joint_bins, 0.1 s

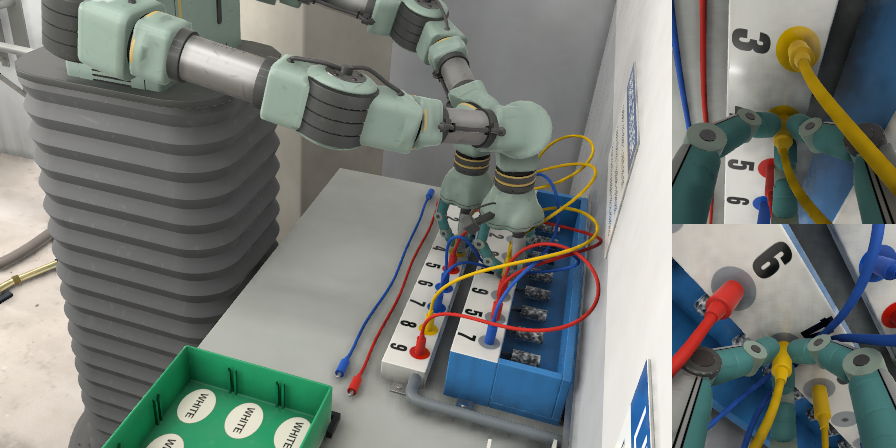R joints 79 2 -95 43 -122 88 82, 647 -29 100, 9 3 -100, -42 91 -1, 7, tips 0 -12 145, 9 6 144, -10 5 144. L joints 77 18 -101 75 -124 86 75, 553 88 56, 0 0 -100, 76 65 0, 7, tips 0 11 145, 10 -5 145, -11 -5 145. Torso joints 461. Base. Camera 675 -996 730, -27 81 -52, 94 34 4

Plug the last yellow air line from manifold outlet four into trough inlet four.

128 129 128 129 128 128 129 20 128 128 128 129 128 128 128 128 128 128 128 128 129 128 128 128 23 128 128 128 128 128 128 128 128 128 128 128 128 128
